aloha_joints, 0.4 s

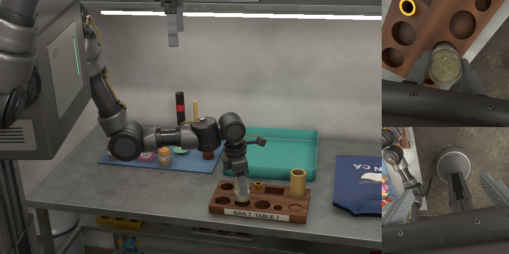R joints 157 -5 -119 99 -37 60 -154, 385 33 656, 0 0 -100, 0 -100 0, 110. L joints 14 2 3 86 10 -92 -4, 529 310 88, 14 2 -99, 16 -99 0, 47. Torso joints 923. Base. Camera 531 -1203 1004, -9 90 -42, 100 8 -5
[0.245, 0.035, 0.051, 1.504, 0.167, -1.608, -0.062, 0.43, 2.743, -0.086, -2.075, 1.725, -0.654, 1.052, -2.686, 1.00, 0.923, 0.000, 0.000, 0.000]

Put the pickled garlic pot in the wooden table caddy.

[0.244, 0.033, 0.055, 1.483, 0.165, -1.587, -0.064, 0.40, 2.743, -0.086, -2.074, 1.726, -0.654, 1.052, -2.685, 1.00, 0.923, 0.000, 0.000, 0.000]
